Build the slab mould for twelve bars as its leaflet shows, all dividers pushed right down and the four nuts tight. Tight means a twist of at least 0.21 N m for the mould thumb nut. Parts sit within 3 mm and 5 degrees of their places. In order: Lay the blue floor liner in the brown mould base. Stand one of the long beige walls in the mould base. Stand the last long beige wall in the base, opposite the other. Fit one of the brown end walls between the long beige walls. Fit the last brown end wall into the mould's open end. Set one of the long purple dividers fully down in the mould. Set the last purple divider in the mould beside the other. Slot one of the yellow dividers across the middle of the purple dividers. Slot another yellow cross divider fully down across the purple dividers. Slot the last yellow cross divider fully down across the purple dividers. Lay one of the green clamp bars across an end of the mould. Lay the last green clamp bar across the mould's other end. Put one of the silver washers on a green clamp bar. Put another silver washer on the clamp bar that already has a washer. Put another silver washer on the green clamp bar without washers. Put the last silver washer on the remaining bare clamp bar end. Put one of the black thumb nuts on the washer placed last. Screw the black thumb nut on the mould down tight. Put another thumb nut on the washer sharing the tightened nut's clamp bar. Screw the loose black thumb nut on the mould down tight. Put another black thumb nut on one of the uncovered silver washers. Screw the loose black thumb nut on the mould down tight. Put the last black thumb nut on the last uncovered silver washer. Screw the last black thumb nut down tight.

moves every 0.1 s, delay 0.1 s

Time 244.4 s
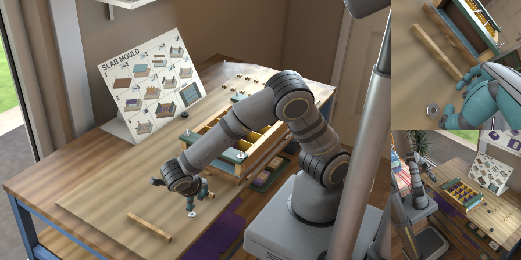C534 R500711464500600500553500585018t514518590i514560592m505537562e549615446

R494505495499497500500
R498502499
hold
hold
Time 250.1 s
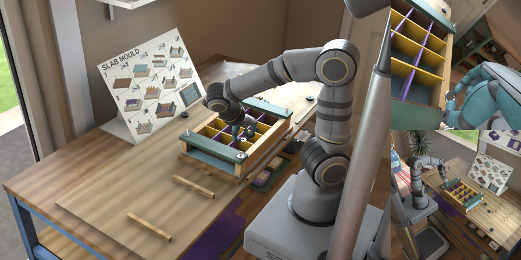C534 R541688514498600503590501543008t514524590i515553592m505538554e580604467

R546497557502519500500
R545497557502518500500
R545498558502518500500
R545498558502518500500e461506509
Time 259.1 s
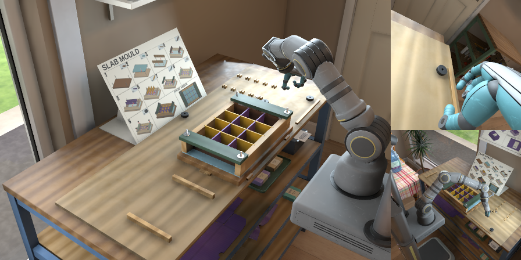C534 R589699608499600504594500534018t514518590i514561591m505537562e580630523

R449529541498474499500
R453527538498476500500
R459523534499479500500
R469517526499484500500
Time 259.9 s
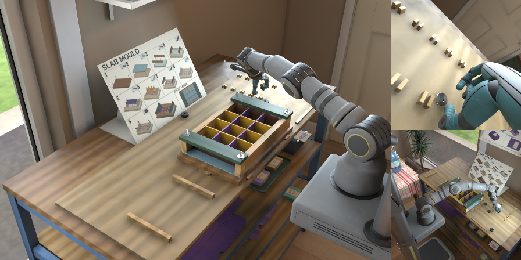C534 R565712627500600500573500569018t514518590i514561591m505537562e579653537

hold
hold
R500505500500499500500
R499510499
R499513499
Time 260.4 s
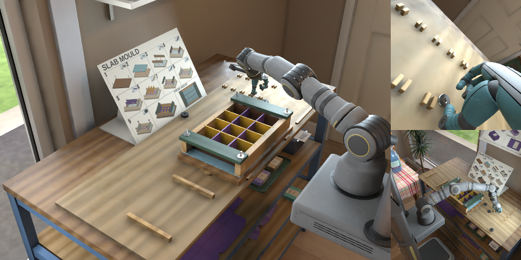C534 R565713628500600500573500569018t514518590i514561591m505537562e579653537

R499512500
R500510500
R500507500
hold
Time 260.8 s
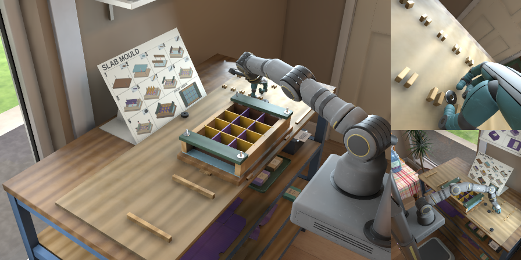C534 R565717627500600500572500569018t514518590i514561591m505537562e579655537

hold
R500501500
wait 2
Rt501505500i501496501
hold
Ri500495501
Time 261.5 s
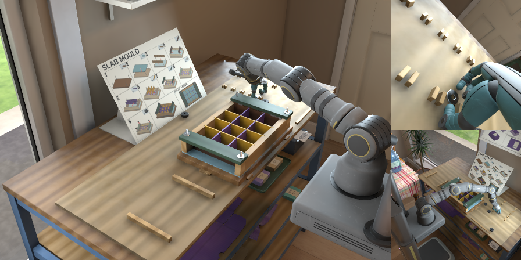C534 R565718627500600500572500569016t514520591i514560591m505537562e579655537

Ri500495500
Rt500501500i500495500
Rt500501500i501495500
Rt500502500i501495500
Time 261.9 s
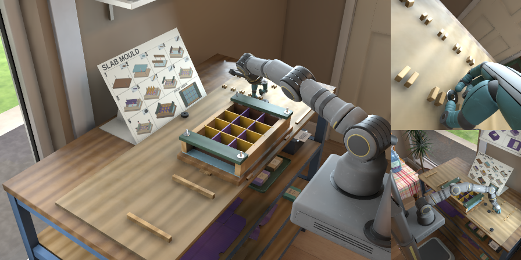C534 R565718628500600500572500569010t514523591i514555591m505537562e579655537

Rt500503500i500495500
Rt500500499i500499499
Rt500502498i500497498m500500497
hold
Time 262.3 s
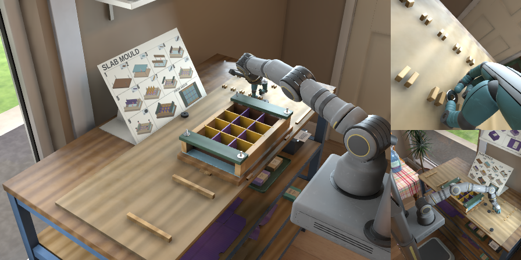C534 R565718627500600500572500569009t514523590i515553591m505537562e579655537

Rt501504499i501496499
Rm500500497
hold
Rt500503499m500500497
hold
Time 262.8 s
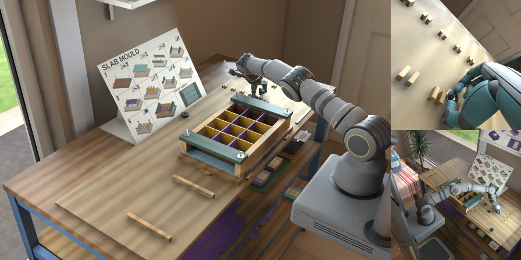C534 R565718627500600500572500569009t515524590i515554591m505537557e579655537

Ri500496499m500500497
R500497500
R500493500
R500490500
R500488500
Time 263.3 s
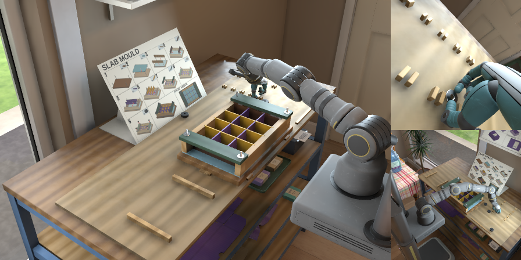C534 R565717627500600500572500569008t514524590i515553591m505537555e579654537

R500486500
R500484500500499500500i500498499m500500501
R498480497500495500500m500500502
R496475494501490501500
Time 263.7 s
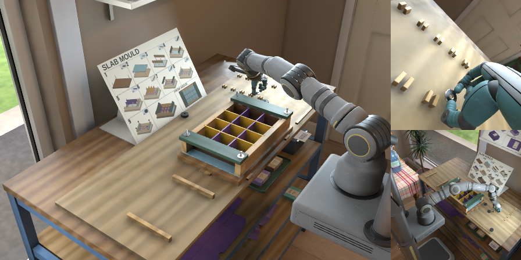C534 R565712627500600500572500570008t514524590i515553591m505537555e579651536

R491473487501482501500t500502500
R488473481501474501500
R483476475500467501500
R481479472500462501500
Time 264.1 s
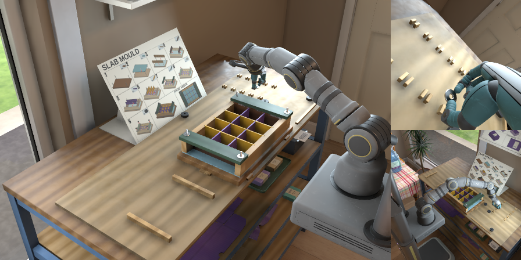C534 R562703623499600501555500584008t514525591i515553591m505537556e579636527

R479482470500459502500i501497499
R479483470500458502500t501503499
R479483470500458502500i501496499
R479483470500458502500t501504498m500500499
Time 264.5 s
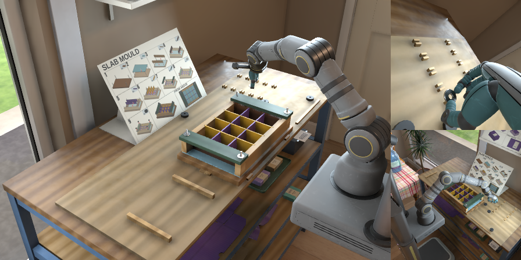C534 R555697613497600500511500599008t514524591i515552591m505537556e587621519

R479483470500458502500m500500498
R479483471499458502500i500496498
R479482471499458502500
R479482472498458502500
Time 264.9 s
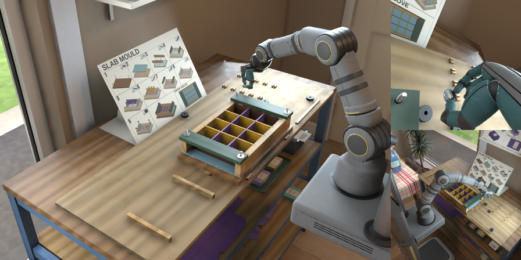C534 R547692603496600499463500593008t515525591i515552592m505537555e600615518

R481483474498461502500
R483485478498466502500
R487488483499474502500
R491492489499482502500
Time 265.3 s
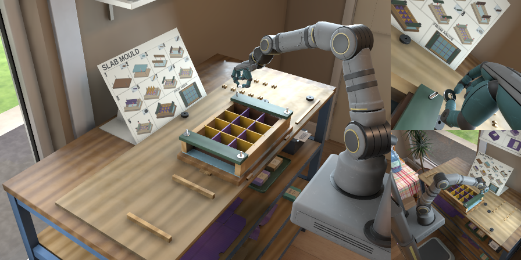C534 R541687594496600496427500568007t515524591i515552592m505537555e608614521

R495495494499490502500
Rt500503499i501497499
Rm500500501
R500500500499500500500m500500502
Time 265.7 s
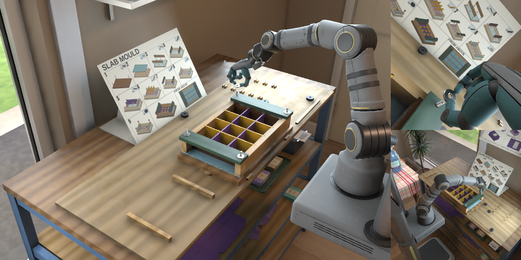C534 R539685592495600495419499559007t515524591i515552592m505537555e609615521

hold
hold
R500506503498500499500
R501511505496500499500
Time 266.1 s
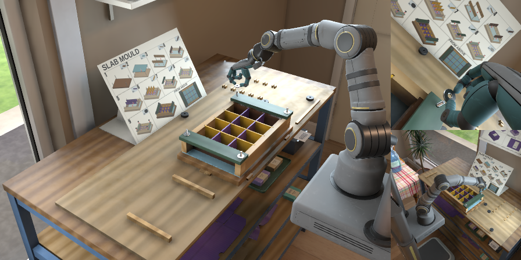C534 R539685592495600494419499559007t515525591i515552592m505537556e609615522

R501514505496500499500
R501513504
R500510501
R500507500
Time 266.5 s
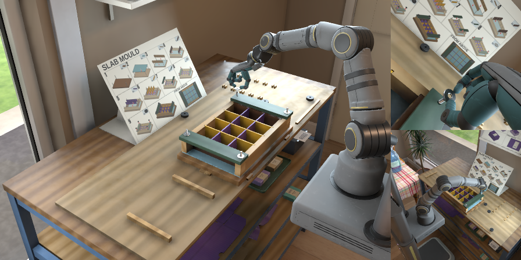C534 R540690593496599490419502559007t515525591i515552592m505537556e608617525

R500505500
R500504500
R500504501
R500503501
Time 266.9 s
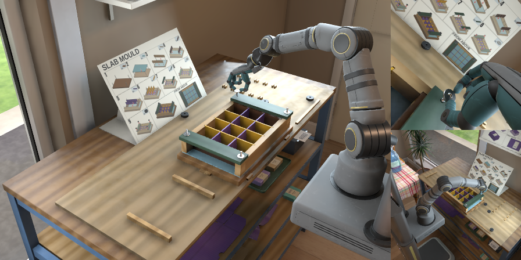C534 R540691593496599490419502559007t515525591i515552592m505537556e608618526

R500502500
R500501500
hold
hold
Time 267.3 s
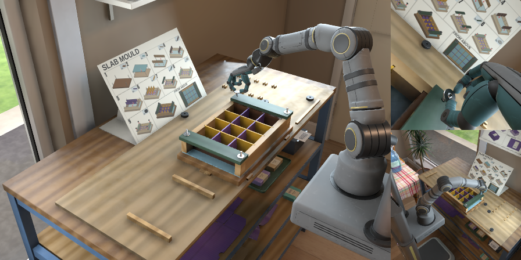C534 R540692593496599490419502559007t515524591i515552592m505537556e608618526

R500503500
R500506500
R500509500
R500508501
R500506501
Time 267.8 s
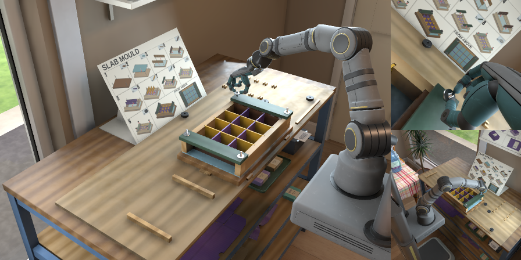C534 R540694593496599490419502559007t515524591i515552592m505537556e608618527

R500504501
hold
R500501500
hold
